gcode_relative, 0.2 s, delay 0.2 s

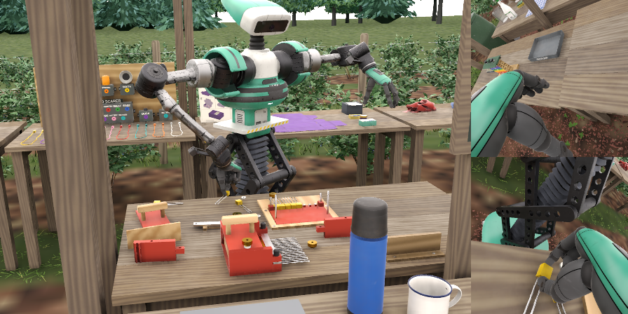R 165 -345 882, 0 0 -100, -44 90 0, 8, tips 15 31 124, 15 63 125, 7 45 63, -10 43 56, -22 42 51. L 440 231 1153, 0 0 -100, -100 0 0, 96, tips 15 12 123, 21 -106 124, 4 -106 125, -13 -107 122, -28 -104 102. Base. Camera 1408 -1510 1505, -69 67 -28, 71 71 -3

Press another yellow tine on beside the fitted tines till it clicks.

T1 G91 G1 X25.4 Y12.5 Z4.6 A-0.2 B0.1 C-15.3 S0.0
T1 M100 (thumb) 1.2 3.1 -1.0
T1 M100 (index) 0.9 -4.0 -1.8
